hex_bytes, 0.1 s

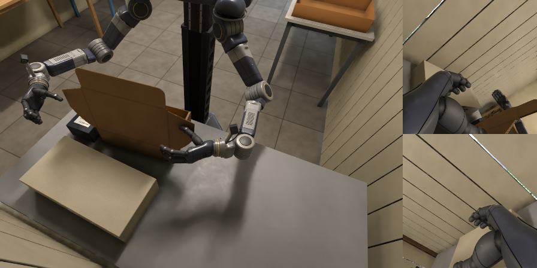R -526 604 541, 87 0 -50, -50 0 -87, 84, tips 15 -3 124, 21 96 125, 4 96 125, -13 97 122, -28 97 106. L -72 605 418, -83 0 55, 55 0 83, 84, tips 15 3 124, 21 -96 125, 4 -96 125, -12 -97 121, -28 -97 106. Base. Camera 1642, 3 81 59, 100 -4 0

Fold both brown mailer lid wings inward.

80080080080080080020E8008008008008008008008008008008008008008008008018008057F28017FF1C4800800800800800800800800800800800800800800800800800800
